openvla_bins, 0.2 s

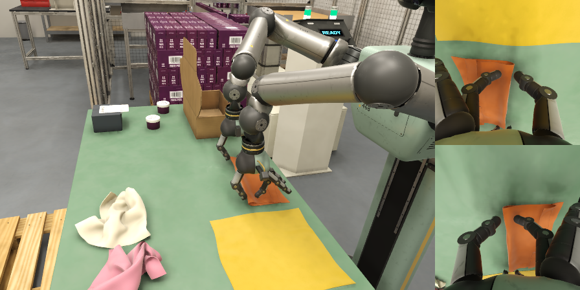R 56 36 1098, 1 88 48, 98 -10 17, 22, tips 0 -21 145, 23 102 130, 0 19 146, -23 103 129. L 97 140 911, 2 87 48, -98 10 -15, 22, tips 0 21 145, 23 -103 129, 0 -18 146, -23 -103 129. Base. Camera 587, 4 -88 -48

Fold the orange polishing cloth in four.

128 130 129 128 128 128 45 128 128 128 128 128 128 128 128 128 128 128 128 128 130 129 128 128 128 46 128 128 128 128 128 128 128 128 128 128 128 128 128 128 128
